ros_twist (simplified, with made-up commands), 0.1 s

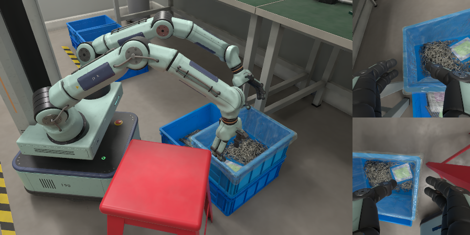R 754 -175 423, 10 10 -99, -71 -68 -14, 71, tips 0 -48 176, 15 46 178, -15 46 178. L 900 194 421, 54 -30 -79, -71 -67 -23, 70, tips 0 47 177, 15 -45 178, -15 -45 178. Camera 624 -991 1248, -9 77 -63, 99 11 -1

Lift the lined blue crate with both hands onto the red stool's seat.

right_twist: {linear: {x: 0.029, y: 0.013, z: -0.011}, angular: {x: 0.00, y: 0.00, z: 0.00}}
right_gripper: {position: 0.061}
right_thumb: {thumb_x: 0.000, thumb_y: 0.040, thumb_z: 0.000}
right_index: {index_x: 0.000, index_y: -0.040, index_z: 0.000}
right_middle: {middle_x: 0.000, middle_y: -0.040, middle_z: 0.000}
left_twist: {linear: {x: 0.030, y: 0.003, z: -0.061}, angular: {x: 0.00, y: 0.00, z: 0.00}}
left_gripper: {position: 0.060}
left_thumb: {thumb_x: 0.000, thumb_y: -0.040, thumb_z: 0.000}
left_index: {index_x: 0.000, index_y: 0.030, index_z: 0.000}
left_middle: {middle_x: 0.000, middle_y: 0.030, middle_z: 0.000}
